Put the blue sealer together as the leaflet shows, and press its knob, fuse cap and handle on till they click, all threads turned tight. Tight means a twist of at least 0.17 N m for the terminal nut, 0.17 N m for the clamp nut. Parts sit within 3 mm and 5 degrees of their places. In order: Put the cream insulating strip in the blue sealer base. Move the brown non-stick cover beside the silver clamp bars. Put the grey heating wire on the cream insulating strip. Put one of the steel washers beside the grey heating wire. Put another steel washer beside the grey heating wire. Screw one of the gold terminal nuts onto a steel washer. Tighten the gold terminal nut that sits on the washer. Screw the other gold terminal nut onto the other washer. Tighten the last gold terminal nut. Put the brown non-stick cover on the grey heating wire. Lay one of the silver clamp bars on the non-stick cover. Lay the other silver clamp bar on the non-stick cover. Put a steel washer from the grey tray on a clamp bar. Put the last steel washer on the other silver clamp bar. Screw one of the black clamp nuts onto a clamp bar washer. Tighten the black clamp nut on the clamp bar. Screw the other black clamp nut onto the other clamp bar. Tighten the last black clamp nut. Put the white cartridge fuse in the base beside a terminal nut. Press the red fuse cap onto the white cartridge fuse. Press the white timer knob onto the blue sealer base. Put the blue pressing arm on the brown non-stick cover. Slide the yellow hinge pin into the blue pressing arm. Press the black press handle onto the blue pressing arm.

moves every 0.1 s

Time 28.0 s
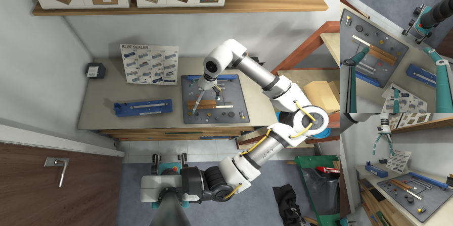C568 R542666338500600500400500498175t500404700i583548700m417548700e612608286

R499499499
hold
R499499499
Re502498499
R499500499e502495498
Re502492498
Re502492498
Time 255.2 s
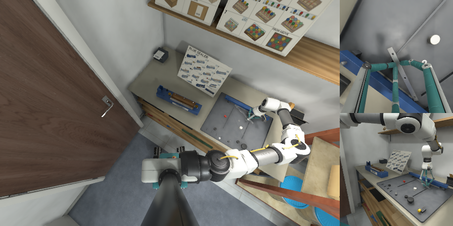C568 R672771344508600501408507538008t500493697i514510699m494500696e641660264

R501498484t500507498i483487493m509500497
R500498487i484487494m508501497
R500498491t500506498i485488494
R500498494t500505499i487488495m506502498
Rt500503499i488489496m505503499
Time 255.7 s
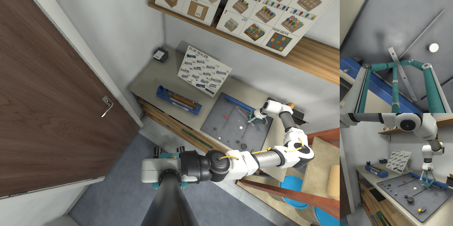C568 R673770339508600501408507538008t500493697i514510699m493500696e641658261

Ri489490496
Rt500502499i490491496m503504499
Rt500501500i492492497m502505500
Rm502505500
Rt500503499i490491496m506503499
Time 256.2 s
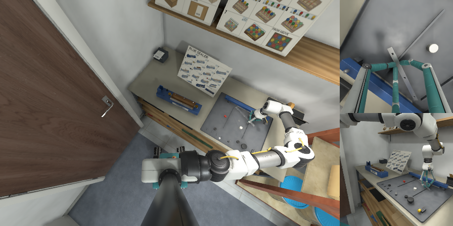C568 R673770338508600501408507538010t500492698i515509700m492501697e642658260

Ri489491496m506502498
Rt500502499i494496498m503501499
Rt500500501i500500501m499500500
Rt500499500i501500500
Rt500498500i501500500m498501500
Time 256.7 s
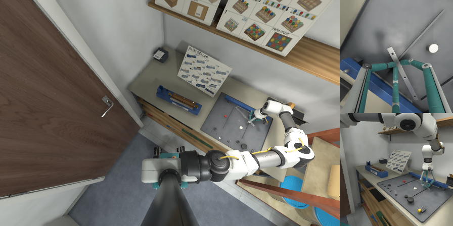C568 R673770338508600501408507538011t500492698i516510700m492502697e642658260

Rt500497500i502501499m497502500
Rt500496500m497502500
Rt500486501i507504499m492506501
Rt500486501i505502500m491507502
Rt500491501i502501500m493506502
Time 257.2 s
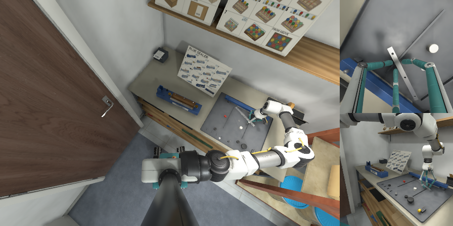C568 R673770338508600501408507538031t500478698i522513699m483508698e641658260

Rt500498501i499499500m496504502
R499493500i498499500
R501485501
R502482502
R501486501
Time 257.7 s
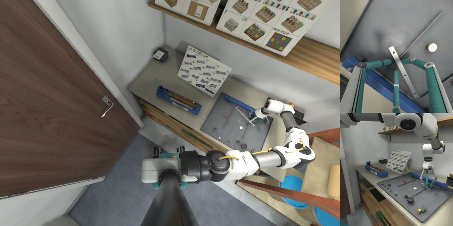C568 R673767339508600501408507538035t500476699i521512699m480511700e642658260

hold
hold
hold
R492491507499503501500t500501500i499499500m501500500
R486486515498506502500
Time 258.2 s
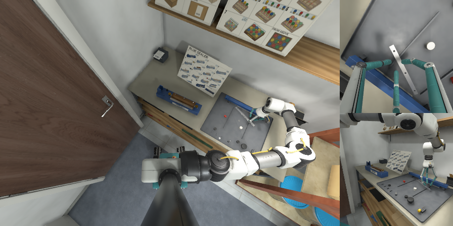C568 R672765341508600500409507540033t500477699i520512699m480511700e641658260

R481491521498507503500
R483500519497507503500
R488506512498505502500
R494506505
R497504500
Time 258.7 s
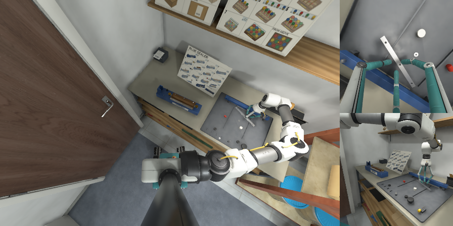C568 R667765346504600497412505547033t500477699i520511699m480511700e640661267

hold
hold
hold
R499498499
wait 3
R498506498500499500500
R498514497500498500500
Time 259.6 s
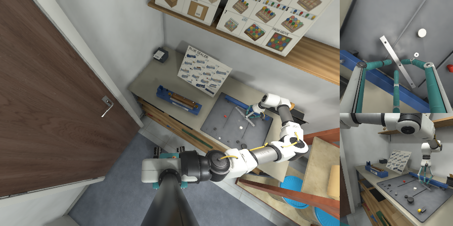C568 R667767346504600497411505546033t500477699i520511699m481511700e640661268

R498515497
R499511498
hold
hold
hold
Rt500503500i498499500m502499500
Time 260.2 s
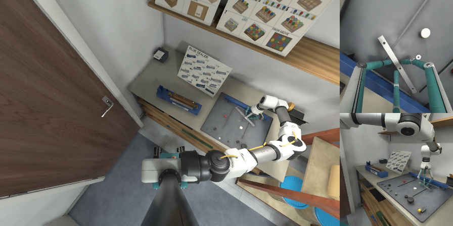C568 R667771346504600497411505545033t500477699i520511699m481511700e640662269

Rt500508500i493496500m504497500
Rt500505500i496498500m504497500
Rt500505500i496498500m504498500
Rt500504500i501500500m505498500
Rt500503499i495497499m504498499
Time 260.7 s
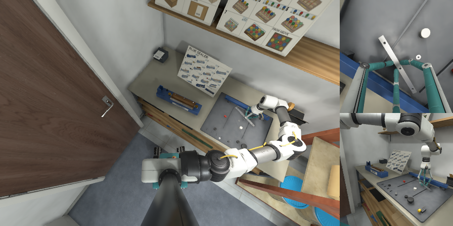C568 R667771346504600497411505545021t500484700i516510700m486508700e640662269

Rt500508497i487492495m511494496
Rt500513494i478487491m517491492
R498498499t500514495i478487491m518491492
R498496498t500512496i478487491
R496494496t500510497i481489493m512497496
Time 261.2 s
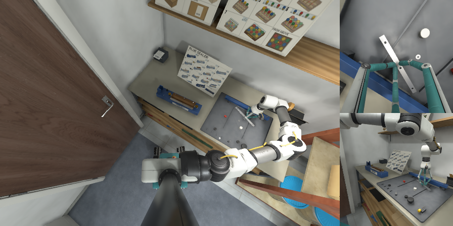C568 R667771346504600497411505545006t500492696i513508698m495499695e640662269

R495490493i480488492m512497496
R493486490t500509497
R494480490
R495476492
R497480496
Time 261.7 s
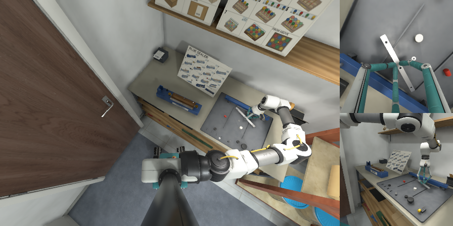C568 R665765343504600497411505545006t500493696i512508699m495500696e641659264

R497487498
hold
hold
hold
R487491503500498500500
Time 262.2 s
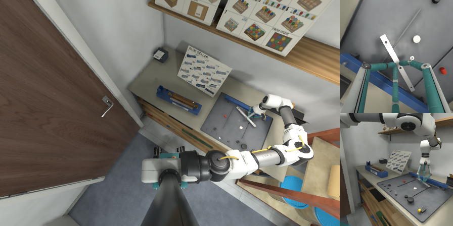C568 R665762343504600497411505545006t500493696i512508699m495500696e641658263

R473483508500496501500
R455475514500495502500
R443471518499494502500
R434473521499493502500
R431476522499492502500
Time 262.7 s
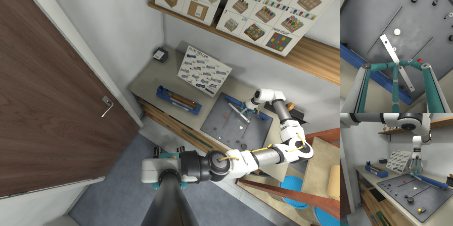C568 R644752350502600497407503537006t500493696i512508699m495500696e641658265

R428482523499491503500e495501526
R428486523499491503500e493502529
R427488524499491503500e491504533
R427490523499492503500
R427490524499492503500
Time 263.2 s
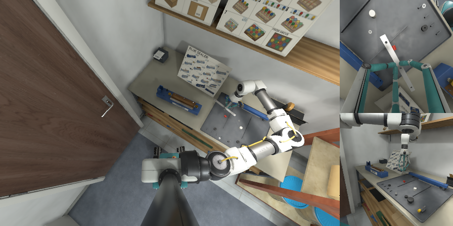C568 R613747360499600495403500525006t500493696i512508699m495500696e638659277

R427490523500492504500
R427491523500491504500
R427492523500491503500
R426493524500491503500
R426494524500492503500
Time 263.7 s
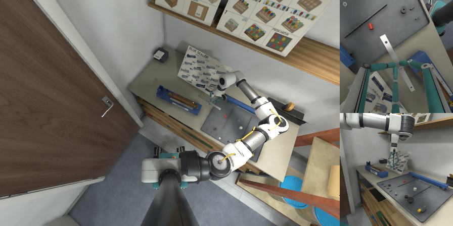C568 R582744371495600495401496512006t500493696i512508699m495500696e630663296

R427496523500492503500
R427498523500492503500e465506545
R427501523500491503500
R428505523501491503500
R432510521501492503500
